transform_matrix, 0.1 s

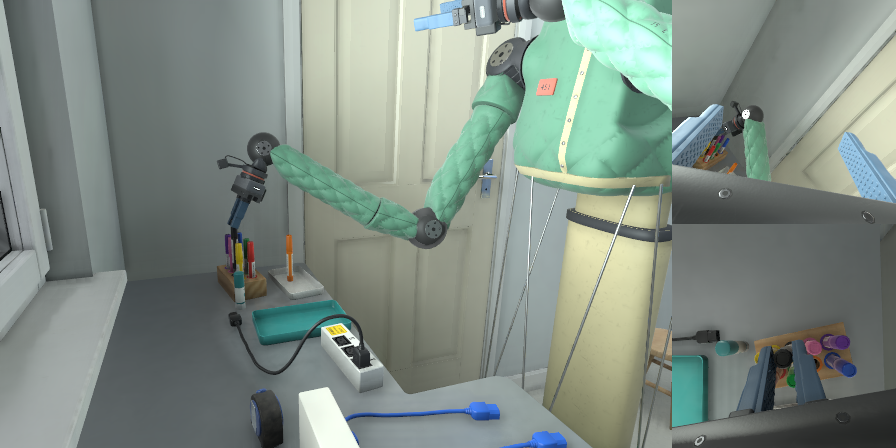R 905 -315 198, 43 6 -90, 14 -99 0, 17. L 579 78 659, 52 -85 -7, -78 -51 36, 110. Camera 1083 837 503, -36 -89 -26, -93 38 0
right matrix: 0.890 0.135 0.435 0.905 0.122 -0.991 0.058 -0.315 0.438 0.001 -0.899 0.198; gripper: 0.017
left matrix: 0.338 -0.784 0.521 0.579 0.132 -0.509 -0.851 0.078 0.932 0.356 -0.069 0.659; gripper: 0.110

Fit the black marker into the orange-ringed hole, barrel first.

right matrix: 0.892 0.136 0.432 0.905 0.122 -0.991 0.061 -0.314 0.436 -0.002 -0.900 0.253; gripper: 0.009
left matrix: 0.336 -0.784 0.522 0.579 0.131 -0.510 -0.850 0.078 0.933 0.354 -0.069 0.659
